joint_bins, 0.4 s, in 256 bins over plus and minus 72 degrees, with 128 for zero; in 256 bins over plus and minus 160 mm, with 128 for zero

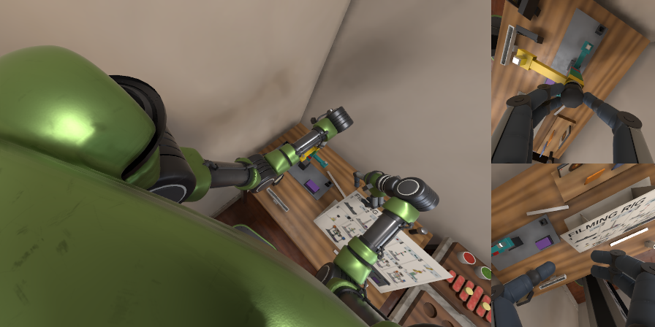R joints 6 5 113 31 -93 126, 524 -219 320, 5 -6 -100, -58 -81 2, 46, tips 0 -32 129, 12 31 131, -12 31 131. L joints -22 30 73 -20 -69 -149, 675 22 301, -1 0 -100, 99 13 -1, 26, tips 0 22 144, 12 -21 146, -12 -22 146. Torso joints 825. Base. Camera 85 35 1029, 35 26 -90, 58 -81 0

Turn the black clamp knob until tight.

128 128 128 128 128 128 93 128 128 128 128 128 128 128 128 128 128 127 129 131 129 122 22 128 129 128 128 127 129 128 128 128 128 128 128 128
